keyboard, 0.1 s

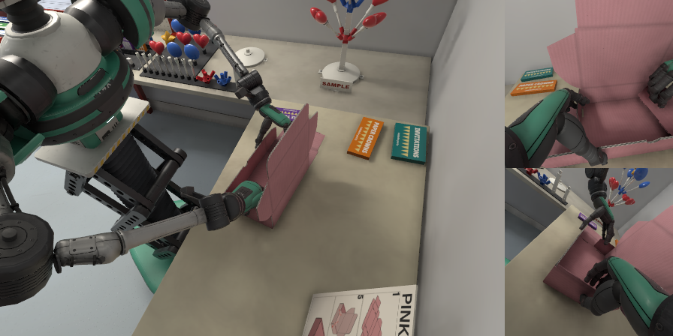R -86 718 417, 6 99 9, 51 -11 85, 23, tips 15 29 124, 21 67 125, 4 68 125, -13 65 121, -28 67 109. L -5 709 611, -13 81 -57, -93 9 35, 96, tips 15 15 121, 21 -99 126, 8 -101 125, -14 -103 121, -28 -98 106. Base. Camera 773, -9 79 61, 99 11 0

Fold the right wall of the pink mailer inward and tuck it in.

R> f1 x18 thumb 0 2 -1 index 0 -2 -1 middle 0 -1 -1 little 0 -1 0
